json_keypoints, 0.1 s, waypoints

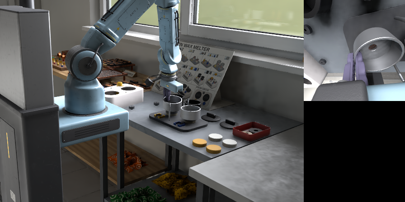R 463 6 83, 6 12 -99, 1 -99 -12, 3. Base. Camera -598 -1191 556, 61 74 -29, 78 -63 2
{"arm": {"points": [455.7, -8.9, 202.0, 462.9, 17.1, 84.5, 463.0, -5.7, 81.7]}, "base": [0.0, 0.0, 0.000]}

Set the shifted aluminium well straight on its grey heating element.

{"arm": {"points": [467.0, 13.9, 197.1, 467.7, 24.8, 77.2, 467.6, 4.8, 77.0]}, "base": [0.0, 0.4, 0.000]}
